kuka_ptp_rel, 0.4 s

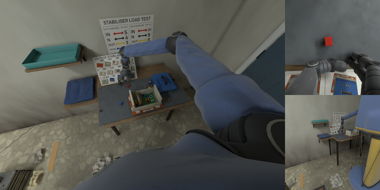R joints 85 19 -110 70 -63 7 53, 907 -69 811, 0 13 -99, 1 99 13, 21, tips 0 22 139, 15 68 179, -15 63 180. Torso joints 775. Base. Head -17 53. Camera 130 -26 1582, 57 -18 -80, -29 -96 0

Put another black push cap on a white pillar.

PTP_REL {A1 4.34, A2 1.39, A3 0.91, A4 3.78, A5 -3.04, A6 1.70, A7 2.11}
